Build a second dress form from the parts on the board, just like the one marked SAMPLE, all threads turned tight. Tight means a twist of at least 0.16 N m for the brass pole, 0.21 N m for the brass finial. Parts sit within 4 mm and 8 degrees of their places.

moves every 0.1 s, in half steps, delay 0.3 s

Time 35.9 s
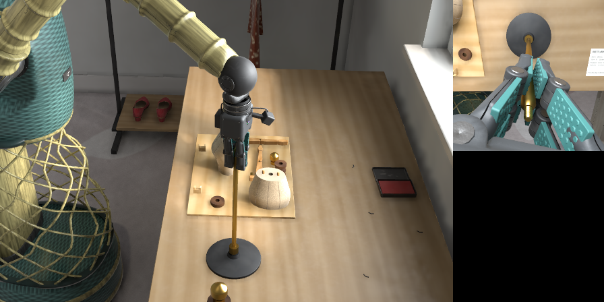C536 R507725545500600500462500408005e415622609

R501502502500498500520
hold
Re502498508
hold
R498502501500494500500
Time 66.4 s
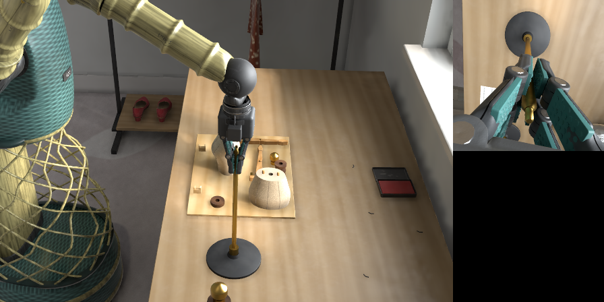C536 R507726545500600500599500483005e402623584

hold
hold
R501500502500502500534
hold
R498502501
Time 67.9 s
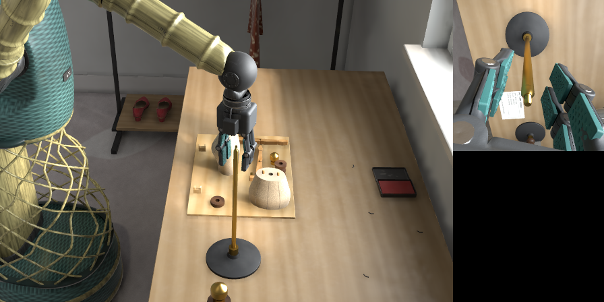C536 R507720545500600500592500461054e402620588

R531478591538528481500e467490478
R539510612546534472500e459492466
R544524623548536465500e452494458
R544524625547538461500e447496453
R541524621543540461500e448502449
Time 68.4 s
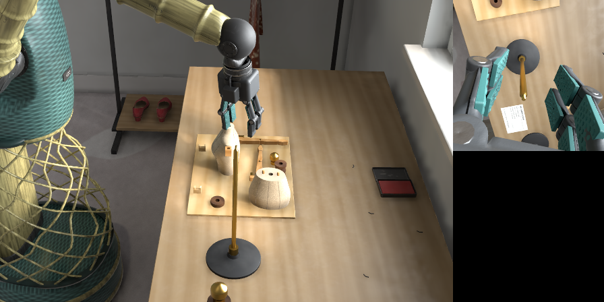C536 R511703557510598516586500449055e396616587

R541528619540542457500e455512444
R538534608530542460500e471514452
R534542594523544466500e488526451
R531546585517546472500
R526554576512548476500
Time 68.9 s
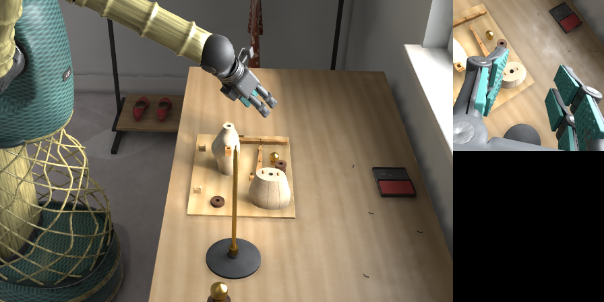C536 R524710590552575540562499421055e384616576

R523560571507550479500e547548476
R523568571504554484500e578526532
R526576574502560487500e605512582
R524584574501564489500e620524598
R519590565500564494500e624550591
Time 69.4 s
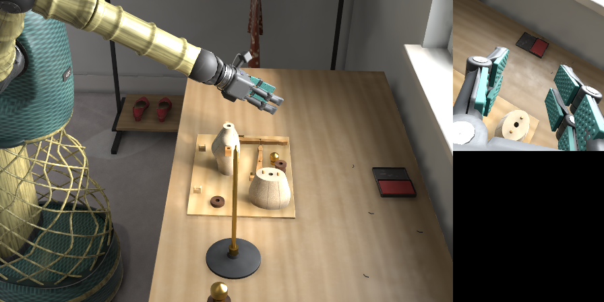C536 R532722612582554518522500402055e390626567

R516594556499566498500e622556606
R515600552501570502500e621558636
R515604558502572506500
R512608557504574507500
R511610551509576508500
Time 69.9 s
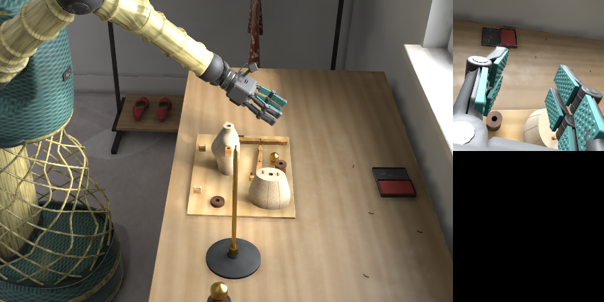C536 R538743629582548470465501406055e421636590

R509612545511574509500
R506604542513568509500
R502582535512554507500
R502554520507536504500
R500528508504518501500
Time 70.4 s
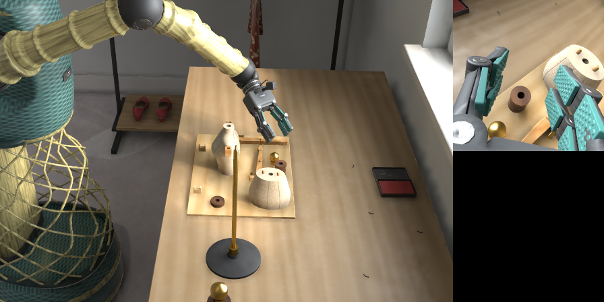C536 R542771642542556428413501450055e449662623

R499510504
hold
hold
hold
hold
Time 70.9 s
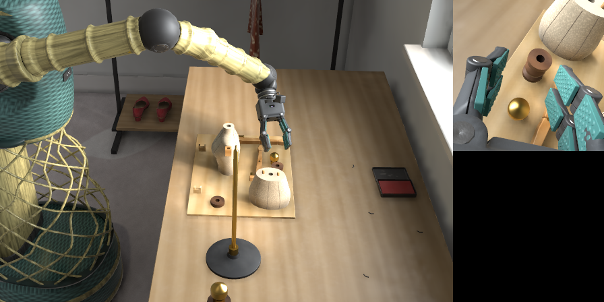C536 R543784648517562423402500478055e456679631

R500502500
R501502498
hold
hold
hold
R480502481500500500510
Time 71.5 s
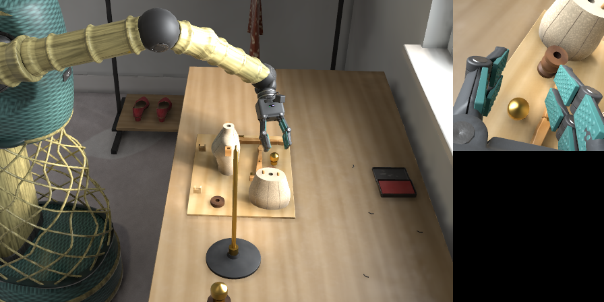C536 R543784648518562423403500477055e456679630

R462502463
R458500456499500498500
R465500464
R478502481
hold
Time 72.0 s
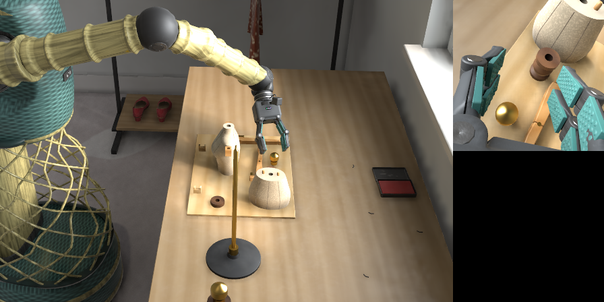C536 R539784643518562423403500477066e455676626

R499502498
hold
R499504498
R503514489
R506526477499500502500
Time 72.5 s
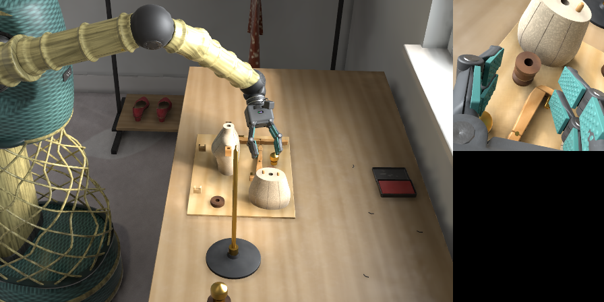C536 R534784638518562423403501477065e453673622

R508536469
R509538468
R508536469
R506534471
R505530474
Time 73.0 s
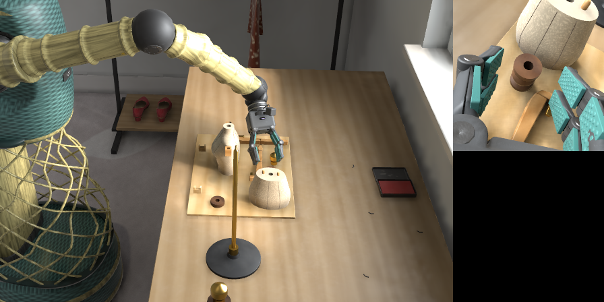C536 R535789634517561423403499478065e454677620

R507524479
R503522489
hold
hold
hold
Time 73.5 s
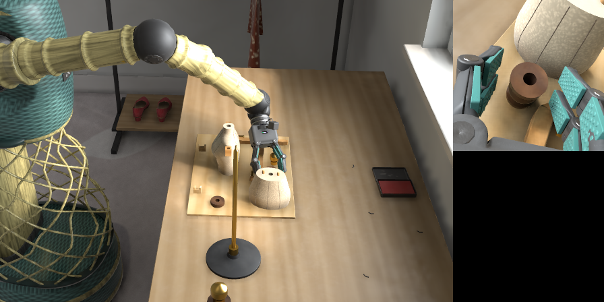C536 R536796626517561423403499478065e455682617

hold
R500518506503500495500
R500524508505500494500
hold
hold
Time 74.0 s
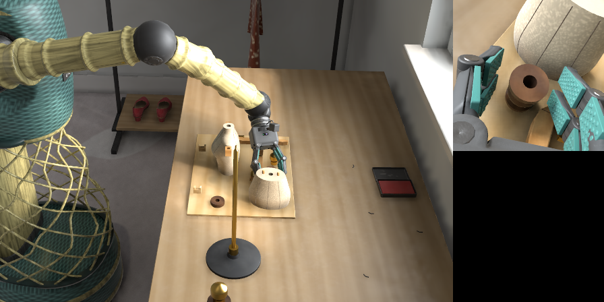C536 R537796626517561422403498477065e455682617

R498526507503502495460
R498524507503502495460
R500526508505500494460
R503518503503500495460
R500508500503502497490
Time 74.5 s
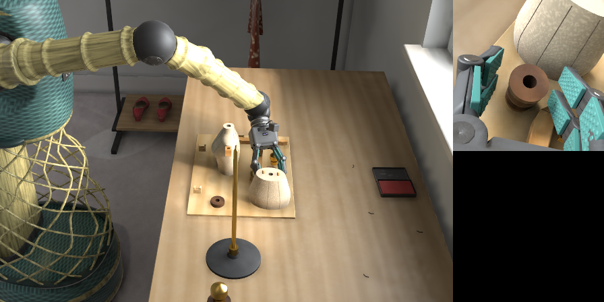C536 R536796626517561422403499477060e455682617

R500508500501502498490
R501508502501500498490
hold
hold
hold
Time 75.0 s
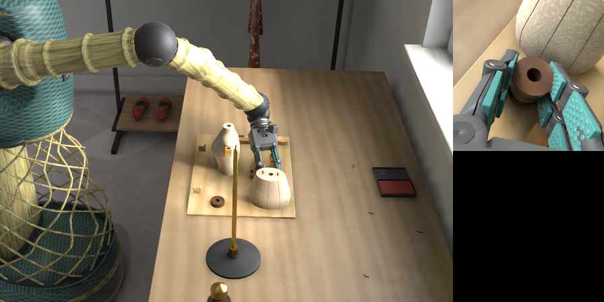C536 R536798627518561423403500478034e455683617

hold
R500484500
R500458500
R497426497
R492410494
R490398486
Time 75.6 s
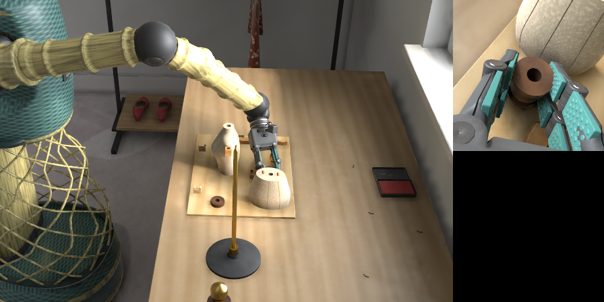C536 R536798627518562424403501477034e455682616

R486390481
R483384478
R483382478498500501500
R483382476
R480384473
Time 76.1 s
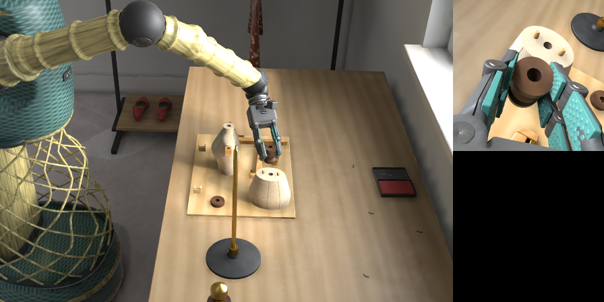C536 R534772624519562424403502477034e447664610

R473388464501500502500
R469392457
R461400445498498501500
R455410438
R448418430
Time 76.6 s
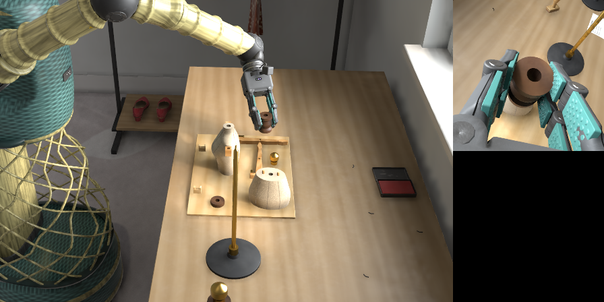C536 R529740616519562424403501476034e432644601

R444424422500500500500
R441434417500498500500
R438442414498498501500
R438448414498498501500
R441456419499498502500
